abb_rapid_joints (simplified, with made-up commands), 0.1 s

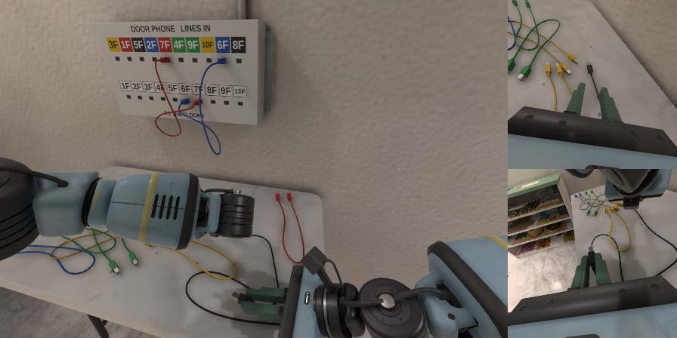R joints 136 38 -125 130 -13 -18 -81, 437 14 821, 28 86 -42, 95 -30 2, 12. L joints 132 16 -112 92 49 -99 -54, 643 165 821, 59 56 -57, 71 -70 5, 28. Torso joints 281. Base. Head 2 31. Camera 242 3 1205, 86 3 -51, 3 -100 0
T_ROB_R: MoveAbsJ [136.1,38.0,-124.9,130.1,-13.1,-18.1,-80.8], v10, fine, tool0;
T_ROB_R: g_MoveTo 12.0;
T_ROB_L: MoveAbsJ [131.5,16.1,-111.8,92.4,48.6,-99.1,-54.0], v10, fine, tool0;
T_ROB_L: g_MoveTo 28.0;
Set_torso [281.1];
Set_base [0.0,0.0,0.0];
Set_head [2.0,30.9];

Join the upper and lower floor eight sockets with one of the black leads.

T_ROB_R: MoveAbsJ [140.1,41.4,-128.3,133.6,-10.8,-15.3,-80.4], v200, fine, tool0;
T_ROB_R: g_MoveTo 0.0;
T_ROB_L: MoveAbsJ [128.1,8.0,-111.7,81.0,50.7,-104.1,-52.2], v500, fine, tool0;
Set_base [0.0,0.2,0.0];
